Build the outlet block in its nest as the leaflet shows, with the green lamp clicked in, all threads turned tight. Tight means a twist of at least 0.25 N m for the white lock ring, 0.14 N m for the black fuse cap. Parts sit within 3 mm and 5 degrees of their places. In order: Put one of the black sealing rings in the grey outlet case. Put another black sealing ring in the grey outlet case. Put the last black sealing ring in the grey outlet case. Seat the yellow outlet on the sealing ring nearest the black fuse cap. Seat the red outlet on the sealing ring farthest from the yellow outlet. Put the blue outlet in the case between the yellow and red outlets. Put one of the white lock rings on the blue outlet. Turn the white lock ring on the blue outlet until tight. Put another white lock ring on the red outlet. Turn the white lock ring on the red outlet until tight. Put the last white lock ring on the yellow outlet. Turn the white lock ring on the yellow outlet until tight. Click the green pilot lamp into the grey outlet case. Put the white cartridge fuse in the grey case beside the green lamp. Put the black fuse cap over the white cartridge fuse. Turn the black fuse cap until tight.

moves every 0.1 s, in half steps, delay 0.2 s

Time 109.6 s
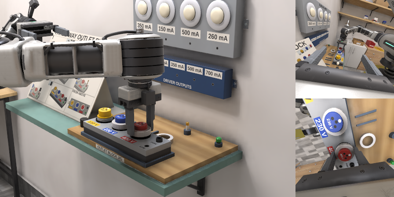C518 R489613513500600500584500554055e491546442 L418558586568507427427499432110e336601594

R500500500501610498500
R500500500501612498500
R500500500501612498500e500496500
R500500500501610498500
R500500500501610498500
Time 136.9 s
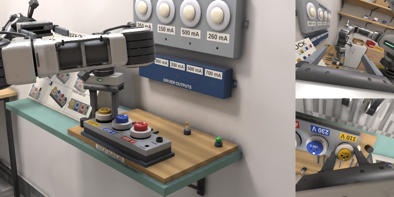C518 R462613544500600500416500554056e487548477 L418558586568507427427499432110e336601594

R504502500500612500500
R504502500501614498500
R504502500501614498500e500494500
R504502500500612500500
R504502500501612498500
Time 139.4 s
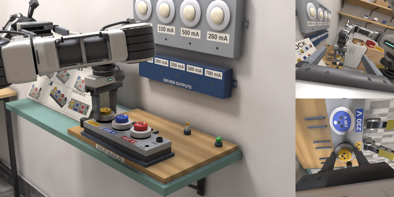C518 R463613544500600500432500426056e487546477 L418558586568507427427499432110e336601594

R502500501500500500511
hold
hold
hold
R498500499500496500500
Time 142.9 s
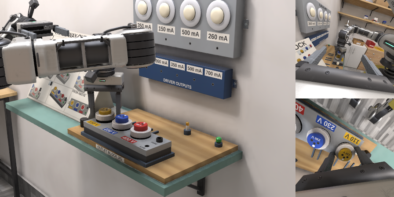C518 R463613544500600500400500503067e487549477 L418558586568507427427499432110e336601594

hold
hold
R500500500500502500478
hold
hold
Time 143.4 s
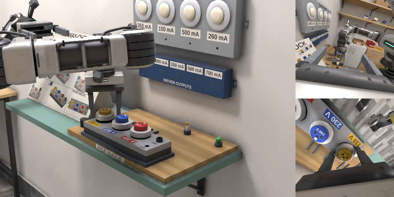C518 R463613544500600500401500487067e487549477 L418558586568507427427499432110e336601594

hold
R503500499498502499500
R503500499498526499500
R503500499501558498500
R503500499501586498500
R503500499500604500500e499492502
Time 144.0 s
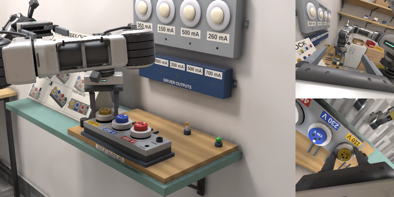C518 R462613544500600500400500500056e487549477 L418558587568507427427499432110e336601594

R503500499500612500500
R503500499499612497500
R503500499499612497500
R503500499500612500500
R503500499500614500500
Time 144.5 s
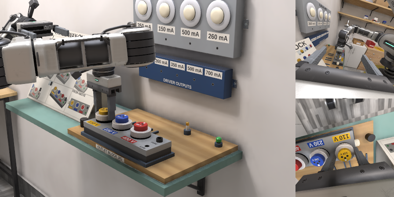C518 R462613544500600500443500582056e487548477 L418558586568507427427499432110e336601594

R503500499498614499500
R503500499499612497500
R503500499499612497500
R503500499500612500500e499492502
R503500499500612500500
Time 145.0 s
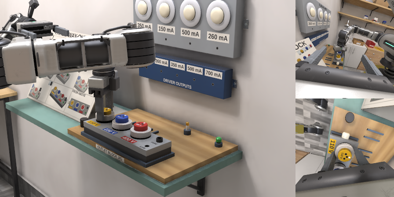C518 R462613544500600500551500586056e487549477 L418558587568507427427499432110e336601594

R503500499500612500500
R503500499501614498500
R503500499501614498500
R503500499500612500500
R503500499498610499500
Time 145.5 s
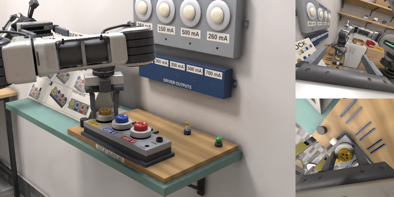C518 R462614544500600500600500499056e487548477 L418558587568507427427499432110e336601594

R503500499498612499500e499492502
R503500499501612498500
R503500499499610497500
R503500499500610500500
R503500499500612500500
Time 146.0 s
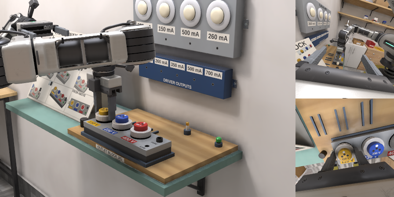C518 R463614544500600500559500419056e487547477 L418558586568507427427499432110e336601594

R503500499500612500500
R503500499498610499500e498492504
R503500499498600499500
R503500499500586500500
R503500499500554500500
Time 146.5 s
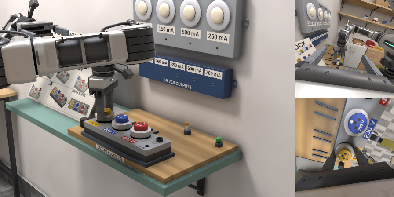C518 R463614544500600500454500411055e487546477 L418558586568507427427499432110e336601594

hold
R503500499498504499500
hold
hold
R503500499500500500511
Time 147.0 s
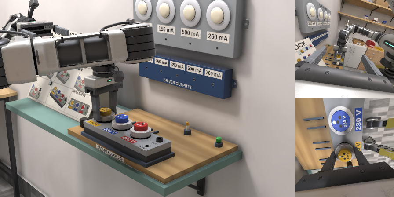C518 R462614544500600500434500425055e487546477 L418558586568507427427499432110e336601594

hold
hold
hold
R499498502500496500500
R499500502500472500500
R500500500500442500500
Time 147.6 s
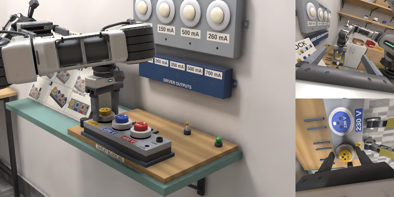C518 R463614544500600500434500425066e487546477 L418558586568507427427499432110e336601594

R500500500500416500500
R500500500500398500500
R500500500498390499500
R500500500498390499500
R498500499500390500500e499494502
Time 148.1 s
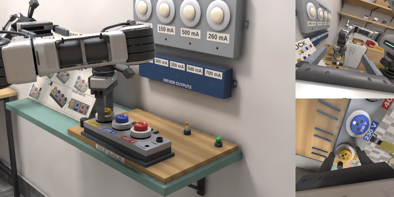C518 R463614544500600500497500400066e487547477 L418558586568507427427499432110e336601594

R498500499499388502500
R501500498500388500500
R500500500500388500500
R500500500500390500500
R500500500499390502500
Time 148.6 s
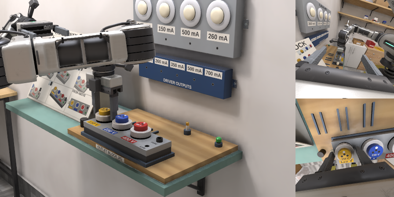C518 R463614544501600500585499447066e487547477 L418558587568507427427499432110e336601594

R500500500499388502500
R500500500500388500500
R500500500500388500500
R500500500500390500500
R500500500500390500500e499496502
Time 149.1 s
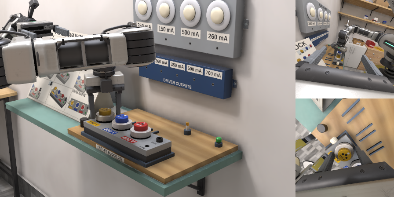C518 R463614544500600500593500537066e487548477 L418558586568507427427499432110e336601594

R500500500500388500500
R500500500500388500500
R500500500499390502500
R500500500497390501500
R500500500500388500500
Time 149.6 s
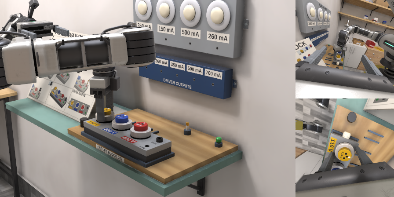C518 R463614544500600500505500600066e487549477 L418558586568507427427499432110e336601594

R500500500500388500500
R500500500500388500500e499492502
R499500502500388500500
R500500500500390500500
R500500500500400500500
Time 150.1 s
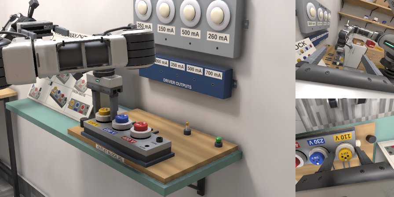C518 R463614544500600500422500563066e487548477 L418558586568507427427499432110e336601594

R500500500500416500500
R500500500498448499500
R500500500498480499500
R500500500500496500500
hold
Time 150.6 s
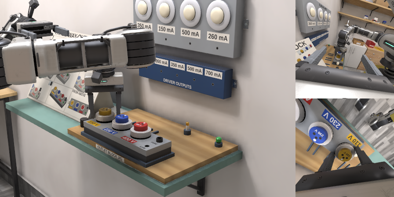C518 R463614544501600500401500486066e487549477 L418558586568507427427499432110e336601594

R500500500500500500478
R500500500
hold
hold
R502500501500504500500
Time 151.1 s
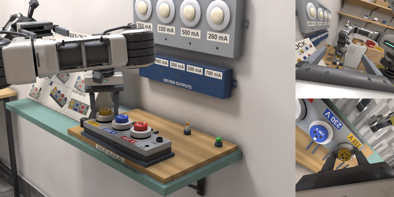C518 R462614544500600500401500485055e487549477 L418558586568507427427499432110e336601594

R502500501500528500500
R502500501500558500500
R502500501500584500500
R503500499501602498500
R503500499501610498500
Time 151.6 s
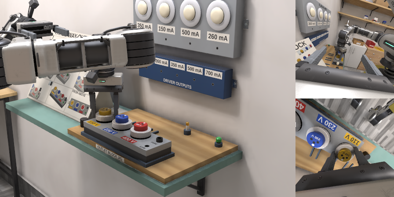C518 R462614544500600500401500514055e487549477 L418558586568507427427499432110e336601594

R504500500501612498500e499492502
R504500500501614498500
R504500500501614498500
R504500500501612498500
R504500500501612498500
